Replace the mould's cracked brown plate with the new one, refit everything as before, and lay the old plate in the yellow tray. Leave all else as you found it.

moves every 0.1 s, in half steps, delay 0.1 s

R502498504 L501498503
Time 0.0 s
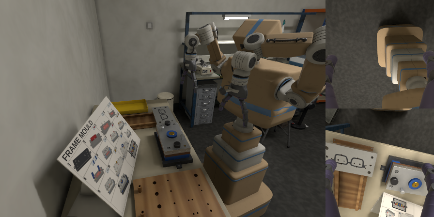C528 R535589477500600500538500408126t500426646i500574647e567523526 L575598413500600500462500592126t500575646i500426647e627522392

E493509
E478528
E464546
E462549
hold
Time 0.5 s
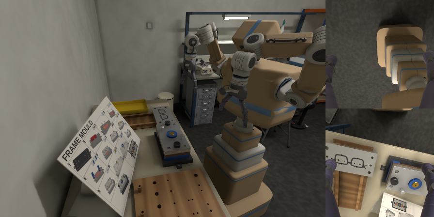C528 R535588477500600500538500408126t500426646i500574647e568523526 L575598413500600500462500592126t500575646i500426647e627522392

hold
hold
hold
hold
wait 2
R501496503 L503494503
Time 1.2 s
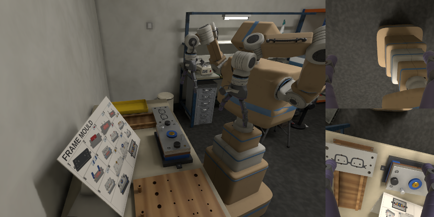C528 R535588477500600500538500408126t500426646i500574647e568523526 L575598413500600500462500592126t500575646i500426647e627522392

R501488503e498496495 L503486503e493496497
R503474503e497484492 L503474503e489488491
R503460503e498472490 L502460501e487476490
R503450503e504464486 L502448501e489468495
R503444503e510464482 L501444503e489464500
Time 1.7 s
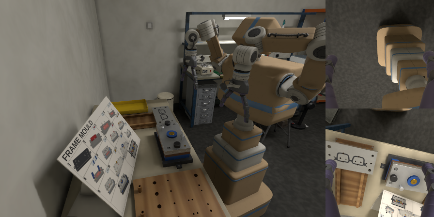C528 R535583477500600500538500408126t500426646i500574647e568519525 L575593413500600500462500592126t500575646i500426647e626519391

R503448503e509466484 L503448503e489466500
R501454503e503466488 L501452503e489466500
R501458503e499464491 L501456503e490466498
R501456503e501464492 L500456504e490466498
R503454503e501464492 L501454503e492464499
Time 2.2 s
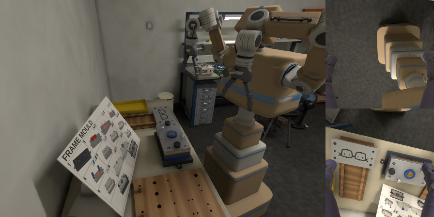C528 R535569477500600500538500408126t500426646i500574647e569509522 L575579413500600500462500592126t500575646i500426647e625509390

R503454503e499462493 L503454503e494460500
R503456503e499462493 L503454503e495458502
R501458503e499464493 L501456503e495458502
R500466504e491466501 L501464503e494464500
R500478504e488474504 L501476503e494474498
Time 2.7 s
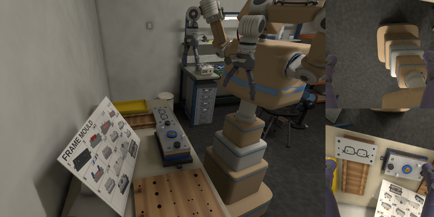C528 R535558477500600500538500408126t500426646i500574647e570498521 L575567412500600500462500592126t500575646i500426647e624499390

hold
hold
hold
R505496504
hold
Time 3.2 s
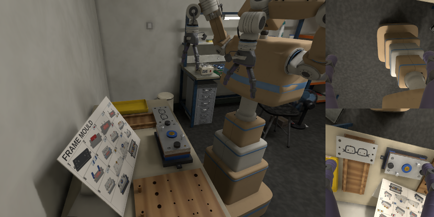C528 R535556477500600500538500408126t500426646i500574647e568494522 L575566412500600500462500592126t500575646i500426647e624495389

hold
B504502499
B510505496
B516508494
B521511492
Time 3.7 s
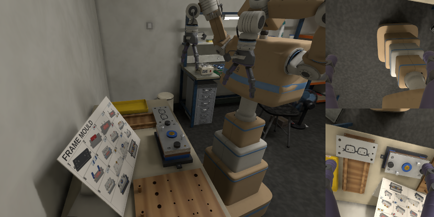C528 R533556476500600500538500407126t500426646i500574647e567494521 L572566411500600500462500593126t500575646i500426647e622495388

B526513491
B531515489
B534517488
B538519486
B542521485
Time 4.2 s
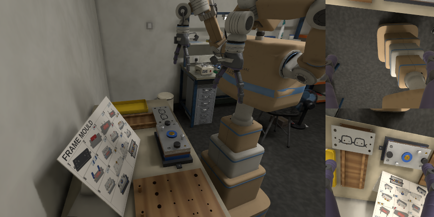C528 R521556467500600500534500406126t500426646i500574647e558494511 L558566400500600500466500594126t500575646i500426647e607495376

B544522484
B544522484
B546522483
B546522483
B543521484
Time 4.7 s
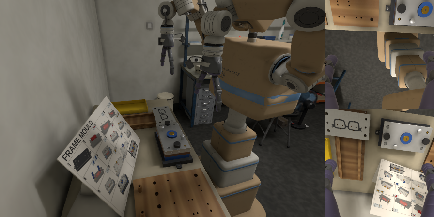C528 R502556454500600500528500404126t500426646i500574647e541494497 L535566386500600500472500596126t500575646i500426647e583495359

B542521485
B540520486
B536518487
B533516488
B529514490
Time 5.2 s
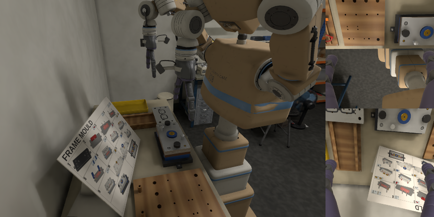C528 R484556444500600500523500403126t500426646i500574647e526494484 L513566374500600500477500597126t500575646i500426647e560495344

B523512492
B518509493
B513506495
B507503498
hold
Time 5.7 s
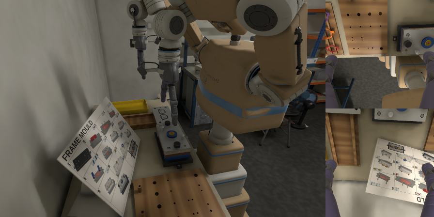C528 R475556439500600500521500402126t500426646i500574647e517494478 L503566368500600500479500598126t500575646i500426647e547495337

hold
hold
hold
hold
hold
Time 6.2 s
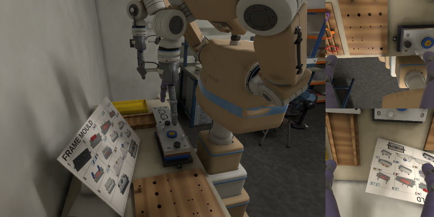C528 R475556439500600500521500402126t500426646i500574647e516494477 L503566368500600500479500598126t500575646i500426647e546495336

hold
hold
R513506507500508500500t500512500i500488500 L504500509500510500500t500488500i500512500e501496506
R527514510500518500500 L506506518500522500500e506488511
R548524516500534500500t500511500i500489500 L512512531500540500500t500489500i500511500e512480521
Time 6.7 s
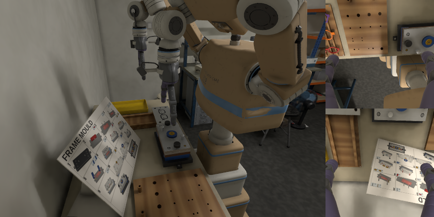C528 R477557439500600500517500401119t500432647i500568647e516494478 L503566369500600500484500599120t500569647i500432647e547495337

R565534522500548500500t500507499i500490499e473496576 L518516541500554500500t500493499i500510499e509482522
R577540525498556500500t500506500i500489500e478498575 L521518545500562500500t500494500i500511500e500490518
R581542523498560500500t500506500i500489500e486498565 L519518545500564500500t500494500i500511500
R581548522498562500500t500506500i500489500e489500553 L517520545502566500500t500494500i500512500
R573552522500556498500t500507500i500489500e482512535 L517520545502564500500t500493500i500512500
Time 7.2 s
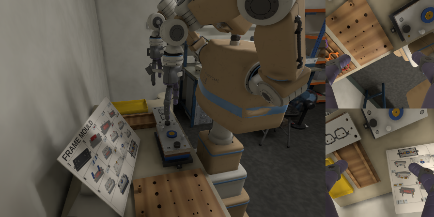C528 R494568444499600500471500404091t500444646i500551647e510493497 L507571380500600499535500594091t500556646i500448647e548491342

R558558516500542498500t500507500i500489500e472526518 L517520545502564500500t500493500i500512500
R538562512500528498500t500508500i500488500e466532505 L517520545500564500500t500492500i500512500
R523560507498518498500t500508500i500488500 L517520545500564500500t500492500i500512500
R513556505t500508500i500494500 L517520545502564500500t500492500i500505500e490496528
R508552502t500508500i500495500 L519520543502564500500t500492500i500505500e491496531
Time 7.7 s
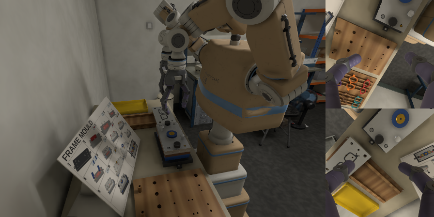C528 R505584447500600500445500417063t500455646i500535647e504498501 L511577391500600500582500558063t500545646i500465647e545491348

R504546501500500500500t500509500i500496500 L517520543500562500500t500491500i500503500e489500530
R502544500t500500499i500497500 L516528538500556500500t500499500i500502500e482508529
R502544502t500511498i500481495 L516538532502548500500t500489498i500519495e477512524
R502546500t500505500i500499500e476536487 L511546525502536500500t500495500i500501500
R502546500t500505500i500502500e476538487 L507550516500522500500
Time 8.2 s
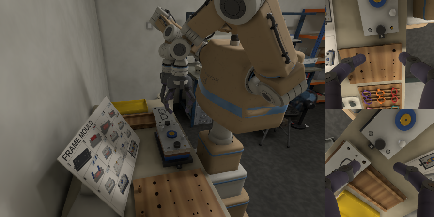C528 R505597448500600500444500417042t500466645i500524645e498506498 L514586401500600500600500510042t500534646i500475645e541492356

R502544500t500501501 L505550507500510500500t500499501
R502544500 L505550503502504500500
R502544500 L504546501502502500500
R502544500 L502544500
R504544501 L502542500
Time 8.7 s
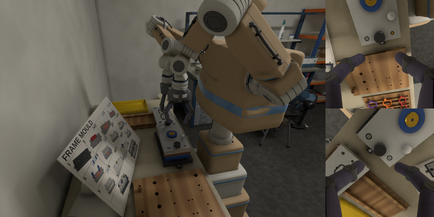C528 R505609448500600500444500417045t500469646i500530646e493515495 L515600403500600500600500502045t500531646i500470647e534498359

R504544501 L502544500
R502538500 L502544500
R502532500 L502544498
R502518500 L502544498
L502542500
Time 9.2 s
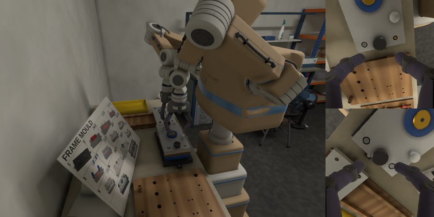C528 R505620448500600500444500417045t500469646i500530646e490523492 L515612403500600500600500502045t500531646i500470647e527505361

L504536501
L504530501
L502516500
hold
L502498500
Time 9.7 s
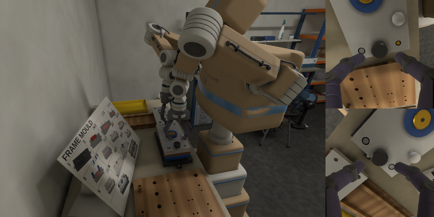C528 R505620448500600500444500417045t500469646i500530646e490524491 L515620403500600500600500502045t500531646i500470647e523512363

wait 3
R504496501 L504496501
hold
R504496501
L502496500
hold
hold
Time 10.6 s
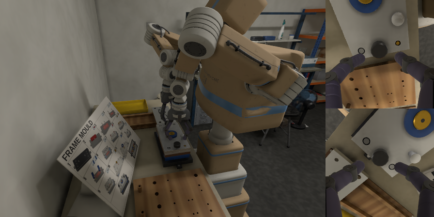C528 R506620448500600500444500417045t500469646i500530646e490523491 L515620403500600500600500502045t500531646i500470647e523512363

R502506500 L502508498
R502518500 L502518498
R502528498 L502526500
R502532498t500505500i500495500 L502530498t500495500i500505500
R502526500 L502528498
